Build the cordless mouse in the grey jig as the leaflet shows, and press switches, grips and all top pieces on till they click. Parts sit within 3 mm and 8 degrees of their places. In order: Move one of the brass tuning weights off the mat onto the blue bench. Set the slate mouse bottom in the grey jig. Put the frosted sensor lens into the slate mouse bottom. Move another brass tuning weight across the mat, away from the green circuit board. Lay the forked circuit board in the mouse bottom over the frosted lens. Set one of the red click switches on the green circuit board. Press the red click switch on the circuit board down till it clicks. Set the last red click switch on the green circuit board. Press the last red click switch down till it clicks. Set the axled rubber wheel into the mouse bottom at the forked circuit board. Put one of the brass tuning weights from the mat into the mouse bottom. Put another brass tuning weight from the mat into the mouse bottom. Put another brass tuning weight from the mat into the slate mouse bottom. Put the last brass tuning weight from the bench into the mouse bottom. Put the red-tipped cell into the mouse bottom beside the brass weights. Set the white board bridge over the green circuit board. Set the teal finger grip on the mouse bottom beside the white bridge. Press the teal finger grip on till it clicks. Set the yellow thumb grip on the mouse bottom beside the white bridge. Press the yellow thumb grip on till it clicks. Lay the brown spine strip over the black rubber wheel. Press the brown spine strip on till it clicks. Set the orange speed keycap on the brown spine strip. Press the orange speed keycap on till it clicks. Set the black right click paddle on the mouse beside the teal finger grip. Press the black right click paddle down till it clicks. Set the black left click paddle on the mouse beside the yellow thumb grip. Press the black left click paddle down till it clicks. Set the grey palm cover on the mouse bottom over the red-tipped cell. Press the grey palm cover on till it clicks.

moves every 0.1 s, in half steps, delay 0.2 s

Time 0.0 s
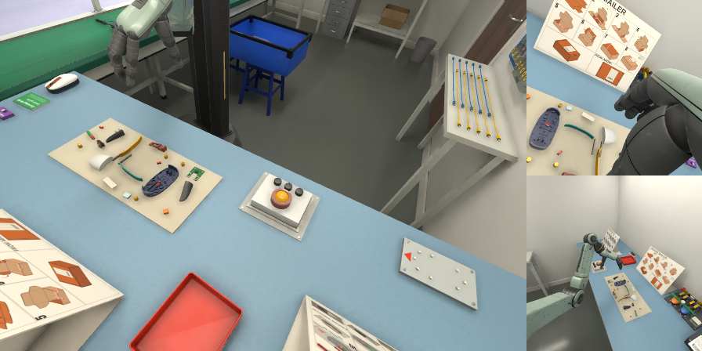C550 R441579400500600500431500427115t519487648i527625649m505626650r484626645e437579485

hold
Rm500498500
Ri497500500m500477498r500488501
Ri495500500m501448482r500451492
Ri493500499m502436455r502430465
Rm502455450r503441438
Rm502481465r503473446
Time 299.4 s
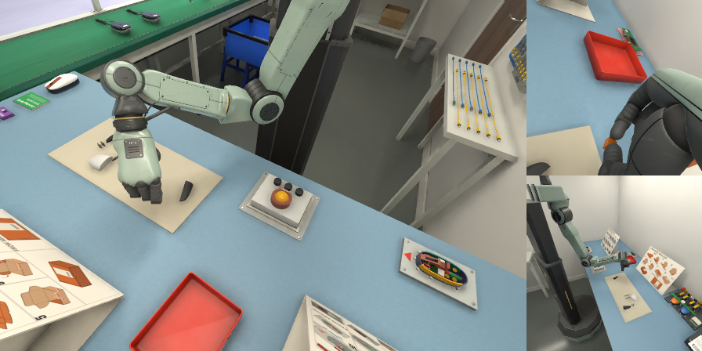C550 R448627341500600500527500404001t522540629i525567631m508553578r487551570e510595402

R519502484500492500500
R539504468501484502500
R562506450503472501500
R581508438503464501500
R591506435500462500500
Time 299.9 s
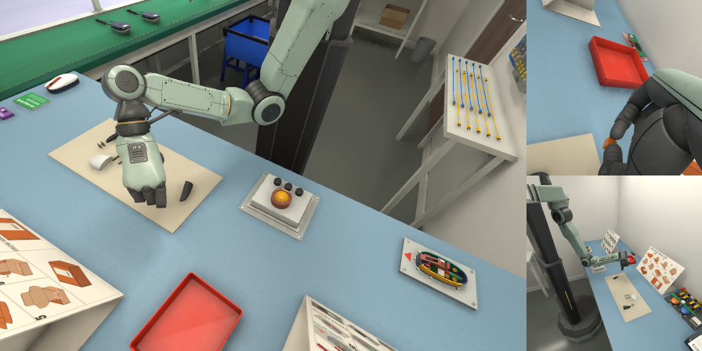C550 R453627338500600500532500405001t522540629i525567631m508553578r487551570e512596401

R592504439500462500500
R595504442500462500500
R597504445499462498500
R598504449499462498500
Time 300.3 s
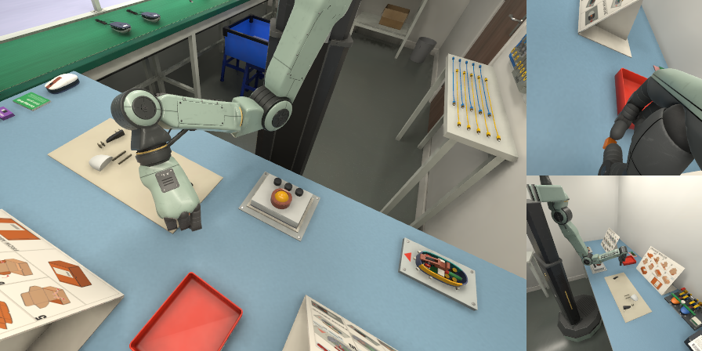C550 R472629324498600501557502418001t522540629i525567631m508553578r487551570e516596395

R601502452500462500500
R603502456500462500500
R604502458499464498500
R604502459499464498500
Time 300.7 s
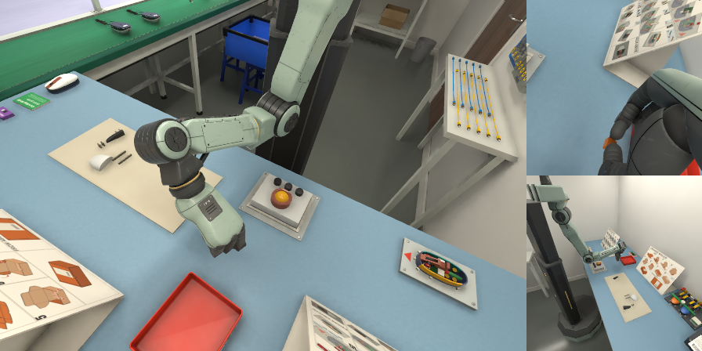C550 R494630313497600501579503438001t522540629i525567631m508553578r487551570e521596389

R606502463499464498500
R606504469499464498500
R608504473499464498500
R609502477499464498500
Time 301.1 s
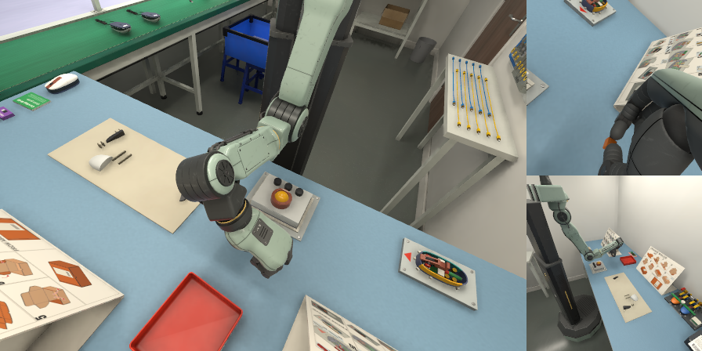C550 R517630304496600501593504463001t522540629i525567631m508553578r487551570e527595383

R610502479499464498500
R610502481499464498500
R613502486499464498500
R610502491499464498500
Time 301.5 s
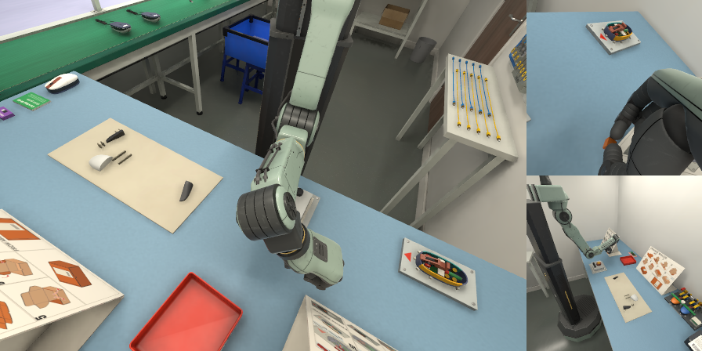C550 R541631299496600500599504490001t522540629i525567631m508553578r487551570e534594377

R609504494499464498500
R611504498499464498500
R612504501501464497500
R611504504501464497500
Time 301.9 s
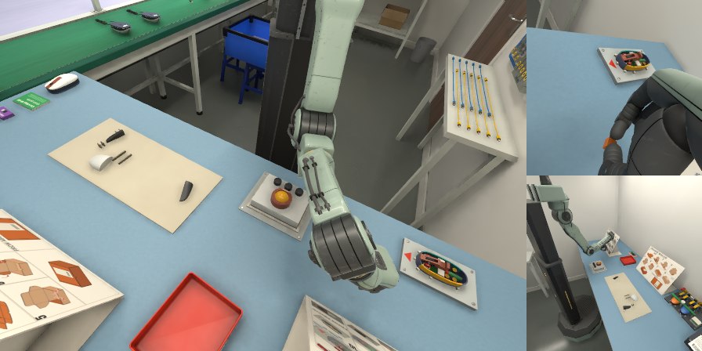C550 R563632297496600499599504515001t522540629i525567631m508553578r487551570e542591370

R611504509499464498500
R608502514499464498500
R608502518501462497500
R609504522501462497500
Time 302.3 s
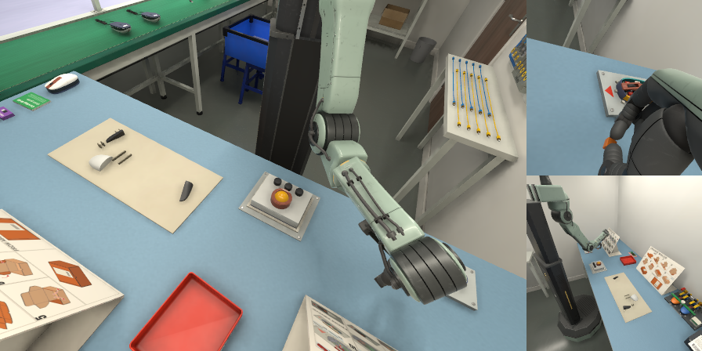C550 R591633298497600499589503545001t522540629i525567631m508553578r487551570e553587364

R608506524501462497500
R605508528501462497500
R598508531501462497500
R575508527501468497500
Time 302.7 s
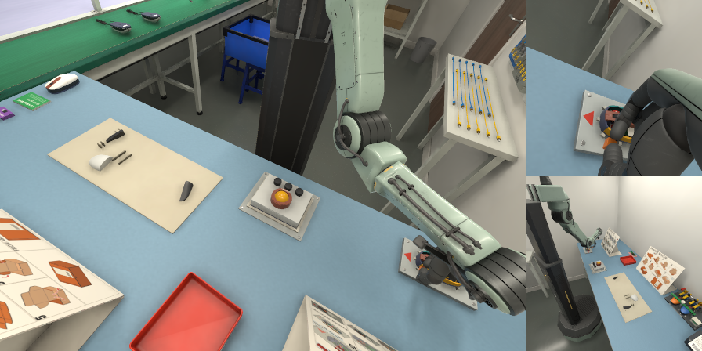C550 R615634303498600499572502569001t522540629i525567631m508553578r487551570e567581358

R548508520501478497500
R523506510501488497500
hold
hold
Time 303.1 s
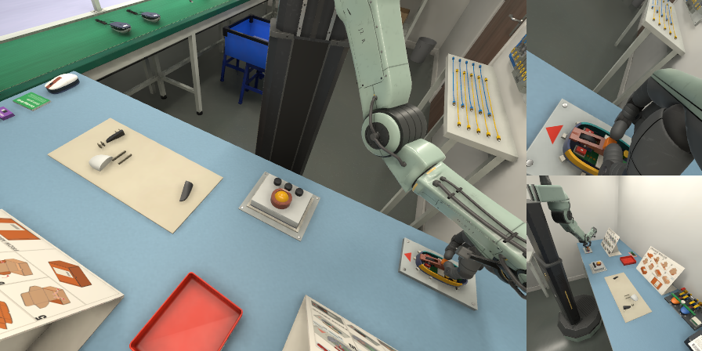C550 R631636308499600500555501584001t522540629i525567631m508553578r487551570e579574355

hold
R500504500501500502500
R500508500501498504500
R500508500
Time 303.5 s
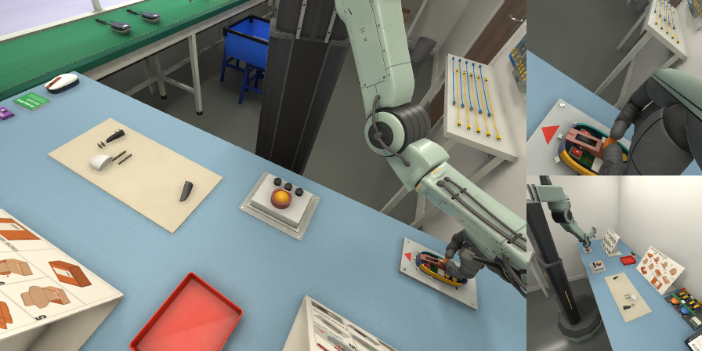C550 R633636309499600500552500586001t522540629i525567631m508553578r487551570e580573355

R500506500
R502504499
hold
R502502499t501506497i501496498
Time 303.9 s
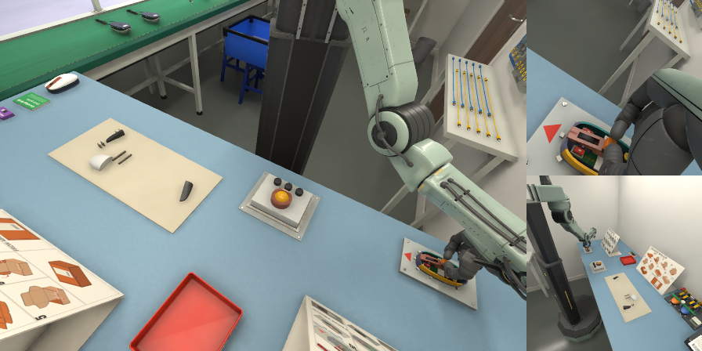C550 R633638309498600501551500586001t522540629i525567631m508553578r487551570e580572354

R499504498
R500504500
R500502500
hold
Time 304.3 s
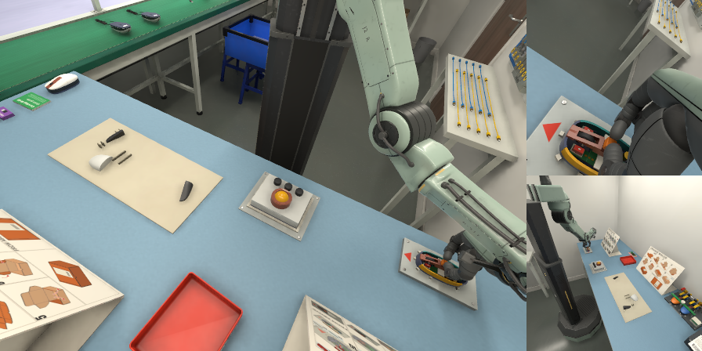C550 R633639309498600501551501586001t522540629i525567631m508553578r487551570e581571353

R498500501
hold
R500500500
Rt501504498i500497499
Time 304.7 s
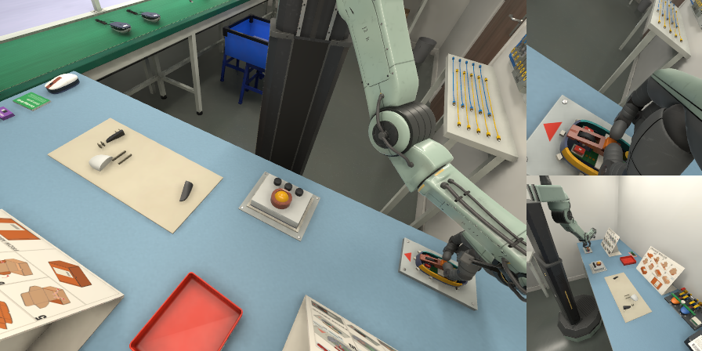C550 R633639309498600501551501586001t522540629i525567631m508553578r487551570e581571353

R500500500t500501500i500499500
Rt500499500i500501500
hold
Rt500498500
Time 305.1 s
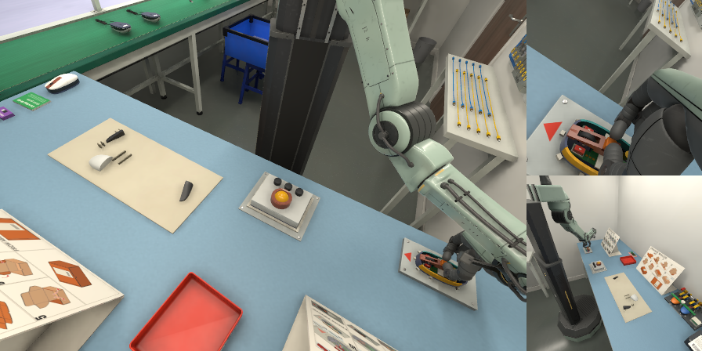C550 R633639309498600501551501586001t522540629i525567632m508553578r487551570e581571353

Rt500496500i499506500m500499505r500499504
Rt500497500i499506499m500500507r500499506
Rt500499500m500500507r500498507
Rt500502500m500500506r500498505
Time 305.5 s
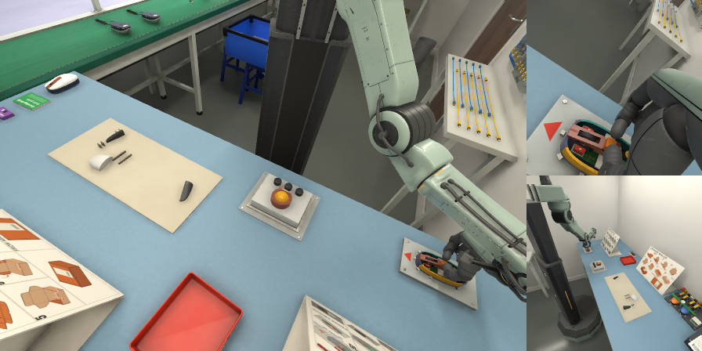C550 R633639309498600501551501586005t522537629i525571631m508553581r487550572e581571353

R500496500m499499505r500499504
R500492500
R500490500
R500492500500502500500t500501500i500498500
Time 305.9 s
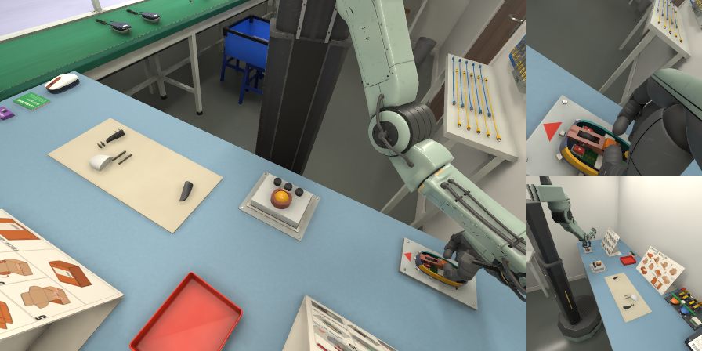C550 R633639309498600501551501586005t522539629i524574631m508552589r487548579e581571353

R499494498500506500500t500504500i500495500
R499496496499510498500t500504500
R500498496499512496500t500504500i501495500
R500498496499510496500t500503500i501495500
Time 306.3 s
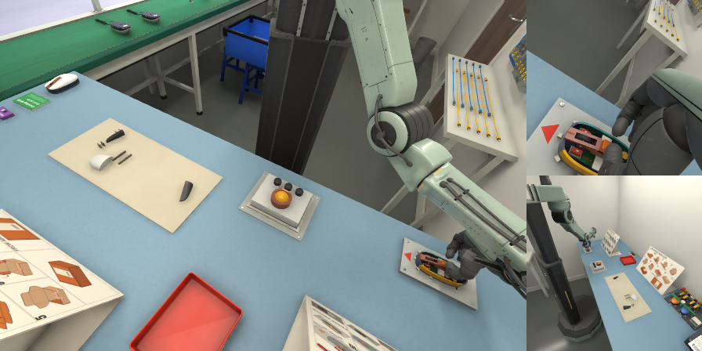C550 R633637309498600501554501584001t522541629i524571631m507552589r487549579e580572354

R500498496499506498500t500503500i501495500
Rt500504500i500495500
Rt500504500
Rt500504500
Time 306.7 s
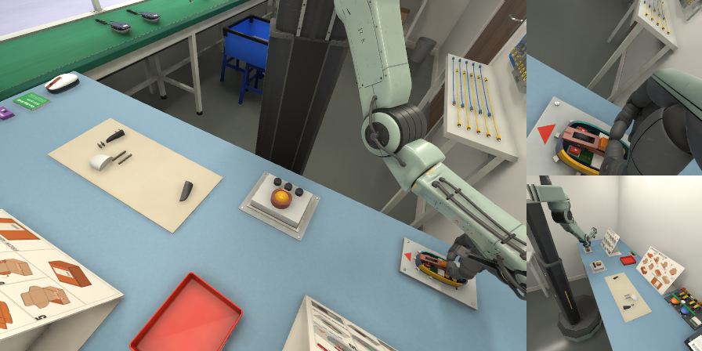C550 R633637308500600500559500581000t522545629i525565631m507552589r487549579e578574355

R498500501t500501499i500498499
R497504503t501503498i501495498m500501498r500500498
R495508504t501502498i501496498m501500496r500500496
R496508501t500502499
